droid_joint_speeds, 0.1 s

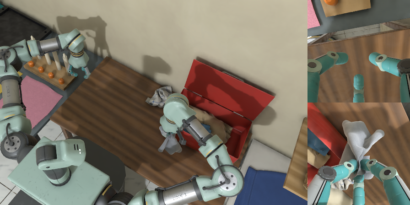R joints 127 47 -102 117 149 -111 -8, 416 -216 222, 12 -1 -99, -38 92 -5, 3, tips 0 -9 148, 8 5 149, -8 5 148. L joints 105 52 -100 92 -117 112 23, 517 329 106, 0 0 -100, 94 33 0, 40, tips 0 28 147, 24 -14 146, -24 -14 147. Torso joints 244. Base. Camera -84 -304 1232, 49 18 -85, 49 -87 10

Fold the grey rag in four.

[-0.07, -0.44, 0.11, -0.14, -0.06, 0.14, -0.01, 0.73, 0.000, 0.000, 0.000, 0.000, 0.000, 0.000, 0.000, 0.000, 0.000, 0.00, 0.00, 0.00, 0.00, 0.00, 0.00, 0.00, 0.72, 0.000, 0.000, 0.000, 0.000, 0.000, 0.000, 0.000, 0.000, 0.000, 0.000, 0.000, 0.000, 0.00]
